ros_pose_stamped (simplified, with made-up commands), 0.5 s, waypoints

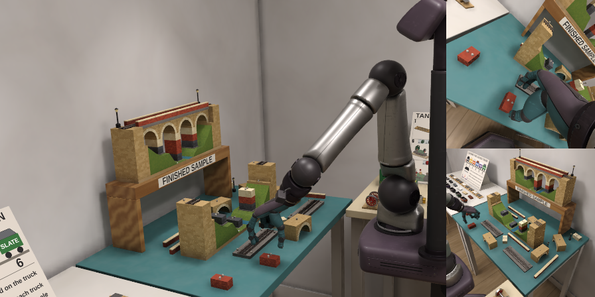R 364 284 67, 0 0 -100, 100 -6 0, 63, tips 15 7 125, 24 86 126, 6 86 125, -10 41 65, -22 39 60. Camera -161 1477 643, 46 -86 -23, -88 -46 -6
pose: {position: {x: 0.3642, y: 0.2836, z: 0.0668}, orientation: {x: 0.727, y: 0.687, z: 0.001, w: 0.000}}
gripper: {position: 0.0633}
thumb: {thumb_x: 0.0152, thumb_y: 0.0075, thumb_z: 0.1246}
index: {index_x: 0.0240, index_y: 0.0858, index_z: 0.1257}
middle: {middle_x: 0.0062, middle_y: 0.0858, middle_z: 0.1253}
ring: {ring_x: -0.0100, ring_y: 0.0406, ring_z: 0.0655}
little: {little_x: -0.0215, little_y: 0.0390, little_z: 0.0595}

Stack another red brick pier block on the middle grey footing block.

pose: {position: {x: 0.3589, y: 0.2859, z: 0.0354}, orientation: {x: 0.726, y: 0.688, z: 0.001, w: 0.000}}
gripper: {position: 0.0632}
thumb: {thumb_x: 0.0153, thumb_y: 0.0074, thumb_z: 0.1246}
index: {index_x: 0.0240, index_y: 0.0862, index_z: 0.1257}
middle: {middle_x: 0.0062, middle_y: 0.0857, middle_z: 0.1253}
ring: {ring_x: -0.0100, ring_y: 0.0407, ring_z: 0.0654}
little: {little_x: -0.0213, little_y: 0.0391, little_z: 0.0595}
